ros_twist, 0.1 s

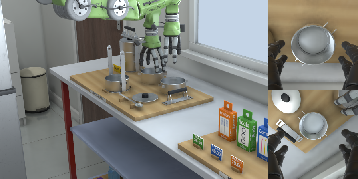R 624 -94 181, 0 0 -100, 67 74 0, 120, tips 18 -68 147, 18 68 147, -18 68 147, -18 -68 147. L 631 84 92, 0 0 -100, 0 100 0, 119, tips 19 68 147, 18 -68 147, -18 -68 147, -18 68 147. Base. Camera -409 -1628 678, 45 83 -33, 87 -49 -4

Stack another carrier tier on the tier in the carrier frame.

right_twist: {linear: {x: 0.000, y: 0.000, z: 0.000}, angular: {x: 0.00, y: 0.00, z: 0.00}}
right_gripper: {position: 0.120}
right_thumb: {thumb_x: 0.000, thumb_y: 0.000, thumb_z: 0.000}
right_index: {index_x: 0.000, index_y: 0.000, index_z: 0.000}
right_middle: {middle_x: 0.000, middle_y: 0.000, middle_z: 0.000}
right_ring: {ring_x: 0.000, ring_y: 0.000, ring_z: 0.000}
left_twist: {linear: {x: 0.001, y: 0.003, z: -0.076}, angular: {x: 0.01, y: 0.03, z: -0.01}}
left_gripper: {position: 0.119}
left_thumb: {thumb_x: 0.000, thumb_y: 0.000, thumb_z: 0.000}
left_index: {index_x: 0.000, index_y: 0.000, index_z: 0.000}
left_middle: {middle_x: 0.000, middle_y: 0.000, middle_z: 0.000}
left_ring: {ring_x: 0.000, ring_y: 0.000, ring_z: 0.000}
cmd_vel: {linear: {x: 0.000, y: 0.000}, angular: {z: 0.00}}
